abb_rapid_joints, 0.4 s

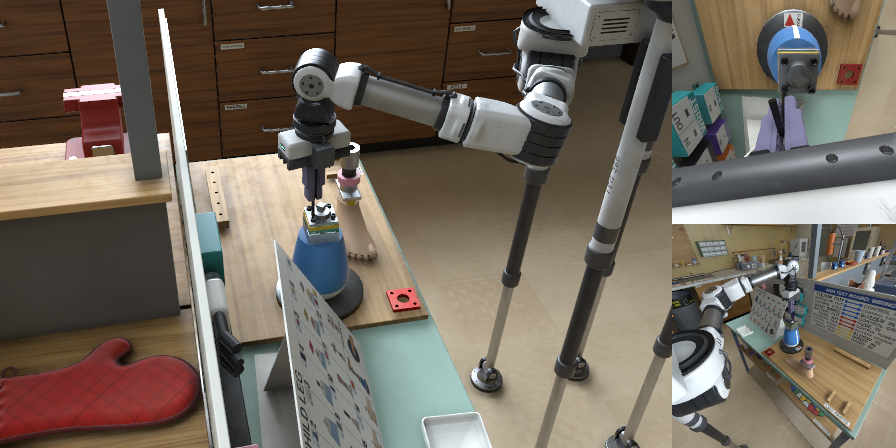R joints -66 99 78 86 -99 -102 54, 755 205 1068, 1 -1 -100, -97 -23 0, 4. Torso joints 667. Base. Camera 989 1281 1865, -20 -76 -62, -97 23 3
MoveAbsJ [-65.9,98.9,78.2,86.5,-98.7,-101.7,54.3], vmax, fine, tool0;
g_MoveTo 4.3;
Set_torso [667.1];
Set_base [0.0,0.0,0.0];

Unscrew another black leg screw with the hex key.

MoveAbsJ [-66.2,99.3,78.5,86.6,-99.3,-101.4,110.8], vmax, fine, tool0;
g_MoveTo 0.3;
Set_base [-0.1,0.1,0.0];
